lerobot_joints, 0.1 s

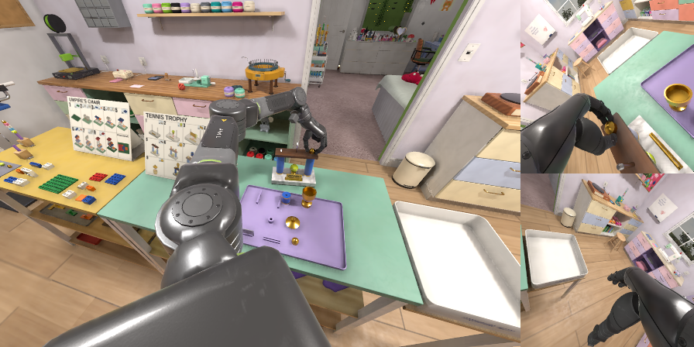R joints 97 50 -62 113 -106 100 -124, 458 -209 380, 0 0 -100, 100 0 0, 96, tips 15 -12 123, 21 106 124, 4 106 125, -13 107 122, -28 104 102. L joints 88 71 -92 53 126 -68 -67, 487 561 164, -1 0 -100, -75 66 1, 22, tips 15 -29 125, 24 -65 125, 7 -67 126, -10 -43 56, -22 -42 51. Torso joints 334. Base. Head 66 42. Camera 34 78 612, 29 67 -68, 91 -41 -2
{"right_j1.pos": 97.5, "right_j2.pos": 50.3, "right_j3.pos": -62.5, "right_j4.pos": 112.7, "right_j5.pos": -106.4, "right_j6.pos": 100.0, "right_j7.pos": -123.6, "right_grip.pos": 100, "right_thumb_x.pos": 15.0, "right_thumb_y.pos": -12.0, "right_thumb_z.pos": 123.1, "right_index_x.pos": 21.1, "right_index_y.pos": 105.6, "right_index_z.pos": 124.2, "right_middle_x.pos": 4.0, "right_middle_y.pos": 106.3, "right_middle_z.pos": 125.3, "right_ring_x.pos": -12.5, "right_ring_y.pos": 106.7, "right_ring_z.pos": 121.6, "right_little_x.pos": -28.1, "right_little_y.pos": 104.4, "right_little_z.pos": 102.2, "left_j1.pos": 87.6, "left_j2.pos": 71.4, "left_j3.pos": -92.1, "left_j4.pos": 53.4, "left_j5.pos": 125.8, "left_j6.pos": -68.3, "left_j7.pos": -67.0, "left_grip.pos": 23, "left_thumb_x.pos": 15.0, "left_thumb_y.pos": -28.5, "left_thumb_z.pos": 124.6, "left_index_x.pos": 24.1, "left_index_y.pos": -65.2, "left_index_z.pos": 125.0, "left_middle_x.pos": 7.1, "left_middle_y.pos": -66.6, "left_middle_z.pos": 125.6, "left_ring_x.pos": -10.1, "left_ring_y.pos": -43.2, "left_ring_z.pos": 55.8, "left_little_x.pos": -22.0, "left_little_y.pos": -42.0, "left_little_z.pos": 50.9, "t1.pos": 333.9, "forward.pos": 0.0, "left.pos": 0.0, "turn_left.pos": 0.0, "pan.pos": 65.7, "tilt.pos": 42.3}

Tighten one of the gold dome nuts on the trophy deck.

{"right_j1.pos": 97.4, "right_j2.pos": 50.3, "right_j3.pos": -62.5, "right_j4.pos": 112.7, "right_j5.pos": -106.4, "right_j6.pos": 99.9, "right_j7.pos": -123.7, "right_grip.pos": 100, "right_thumb_x.pos": 14.9, "right_thumb_y.pos": -12.0, "right_thumb_z.pos": 123.1, "right_index_x.pos": 21.1, "right_index_y.pos": 105.6, "right_index_z.pos": 124.3, "right_middle_x.pos": 3.9, "right_middle_y.pos": 106.3, "right_middle_z.pos": 125.3, "right_ring_x.pos": -12.6, "right_ring_y.pos": 106.7, "right_ring_z.pos": 121.6, "right_little_x.pos": -28.2, "right_little_y.pos": 104.3, "right_little_z.pos": 102.2, "left_j1.pos": 89.6, "left_j2.pos": 79.2, "left_j3.pos": -94.6, "left_j4.pos": 70.9, "left_j5.pos": 111.2, "left_j6.pos": -51.8, "left_j7.pos": -33.3, "left_grip.pos": 29, "left_thumb_x.pos": 14.9, "left_thumb_y.pos": -25.8, "left_thumb_z.pos": 124.6, "left_index_x.pos": 24.0, "left_index_y.pos": -68.0, "left_index_z.pos": 125.0, "left_middle_x.pos": 7.0, "left_middle_y.pos": -68.3, "left_middle_z.pos": 125.6, "left_ring_x.pos": -10.2, "left_ring_y.pos": -43.5, "left_ring_z.pos": 55.5, "left_little_x.pos": -21.4, "left_little_y.pos": -41.8, "left_little_z.pos": 50.3, "t1.pos": 333.9, "forward.pos": -0.1, "left.pos": 0.0, "turn_left.pos": 0.0, "pan.pos": 65.7, "tilt.pos": 42.3}
